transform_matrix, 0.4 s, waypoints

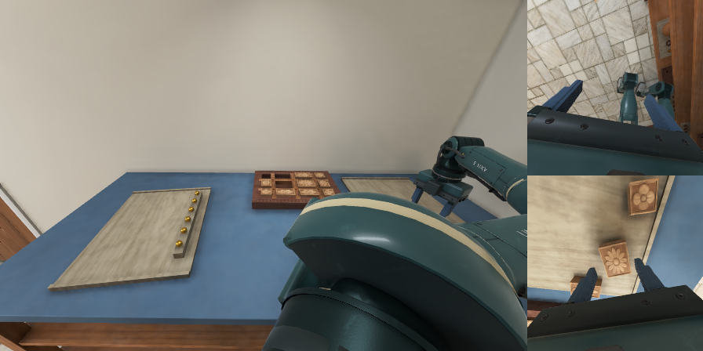R -111 -729 87, 0 1 -100, -80 59 0, 67. L 301 280 147, 1 1 -100, 0 -100 -1, 110. Base. Head -57 30. Camera 80 -75 472, 47 -73 -50, -84 -54 0
right matrix: -0.595 -0.804 -0.001 -0.111 -0.804 0.595 0.006 -0.729 -0.005 0.004 -1.000 0.087; gripper: 0.067
left matrix: 1.000 0.000 0.007 0.301 0.000 -1.000 0.005 0.280 0.007 -0.005 -1.000 0.147; gripper: 0.110
base: 0.000 0.000 0.000
head: -0.998 0.521

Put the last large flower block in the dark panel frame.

right matrix: -0.595 -0.804 0.002 -0.112 -0.804 0.595 0.007 -0.730 -0.007 0.003 -1.000 0.087
left matrix: 1.000 0.000 0.009 0.300 0.000 -1.000 0.006 0.280 0.009 -0.006 -1.000 0.148
base: 0.009 0.006 0.000
head: -0.996 0.520
